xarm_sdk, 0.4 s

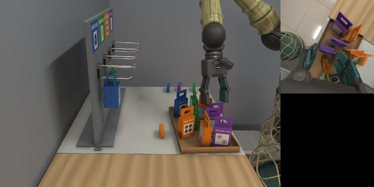R 692 -84 131, 10 24 -97, 92 -39 0, 62. Camera 1418 489 522, -52 -76 -38, -83 56 -1
arm.set_servo_cartesian([692.0, -84.1, 131.4, 180.0, -15.0, 66.9])
arm.set_gripper_position(469)

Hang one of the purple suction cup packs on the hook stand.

arm.set_servo_cartesian([691.4, -83.8, 112.7, 179.9, -15.0, 66.9])
